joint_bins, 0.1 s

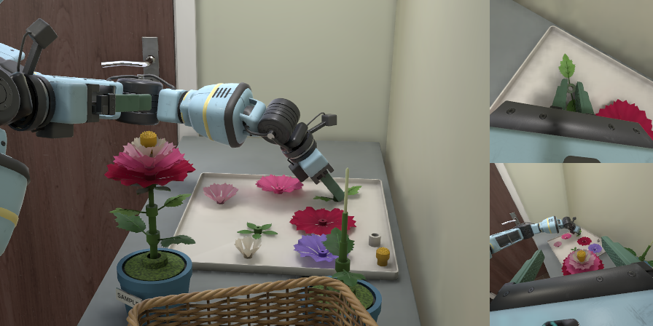R joints 94 35 -30 138 -109 66 21, 418 -35 352, 43 88 -21, 90 -42 10, 110. L joints 99 49 -69 67 -129 59 43, 723 476 23, 58 21 -78, 34 -94 0, 16. Torso joints 363. Camera 741 -951 619, -14 93 -35, 99 15 0

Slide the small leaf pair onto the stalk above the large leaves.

128 128 128 128 128 128 128 255 129 128 128 129 129 130 128 30 128
